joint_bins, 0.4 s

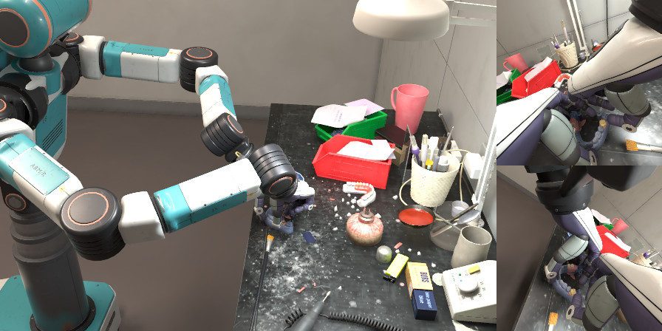R joints 87 38 -66 72 97 -70 -40, 676 -152 31, 0 0 -100, 38 92 0, 5, tips 18 30 104, 18 65 105, 6 36 87, -9 31 78, -18 32 70. L joints 98 7 -92 82 45 -81 115, 665 -111 21, 16 -30 -94, -88 -48 0, 74, tips 15 -5 122, 21 -92 122, 4 -95 123, -12 -87 119, -28 -87 105. Torso joints 208. Camera 692 -1035 735, -9 84 -54, 99 11 0

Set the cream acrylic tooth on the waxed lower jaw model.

142 150 127 156 129 123 160 55 127 119 130 127 138 128 128 128 128 128 128 128 128 128 128 128 128 128 128 128 128 128 211 128 131 128 128 127 128 128 125 128 128 126 128 128 126 127 128
